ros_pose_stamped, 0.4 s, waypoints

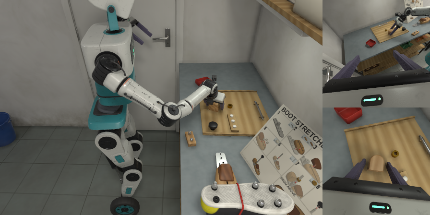R 593 -9 32, 31 47 -83, 84 -55 0, 80. L 204 377 321, 74 -32 -59, -40 -91 -2, 128. Base. Camera 248 -1067 843, 2 80 -60, 100 -5 -4
right_pose: {position: {x: 0.5931, y: -0.0091, z: 0.0323}, orientation: {x: -0.841, y: -0.455, z: -0.257, w: 0.140}}
right_gripper: {position: 0.0799}
left_pose: {position: {x: 0.2037, y: 0.3772, z: 0.3211}, orientation: {x: 0.873, y: -0.189, z: 0.442, w: 0.085}}
left_gripper: {position: 0.1280}
base: {forward: 0.0000, left: 0.0000, turn_left: 0.000}

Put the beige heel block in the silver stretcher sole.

right_pose: {position: {x: 0.5929, y: -0.0089, z: 0.0330}, orientation: {x: -0.840, y: -0.456, z: -0.260, w: 0.137}}
right_gripper: {position: 0.0368}
base: {forward: 0.0001, left: 0.0000, turn_left: 0.000}
